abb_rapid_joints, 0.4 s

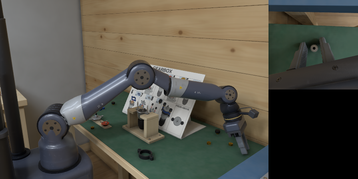R joints 33 66 34 -17 61 -136, 631 -445 18, 13 -40 -91, -95 -32 0, 29. Torso joints 378. Base. Camera -193 -830 492, 58 77 -28, 80 -60 -1
MoveAbsJ [33.4,66.2,33.5,-17.1,61.3,-136.4], vmax, fine, tool0;
g_MoveTo 28.8;
Set_torso [378.4];
Set_base [0.0,0.0,0.0];

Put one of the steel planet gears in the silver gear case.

MoveAbsJ [33.3,66.3,33.4,-17.1,61.4,-136.4], vmax, fine, tool0;
g_MoveTo 0.0;
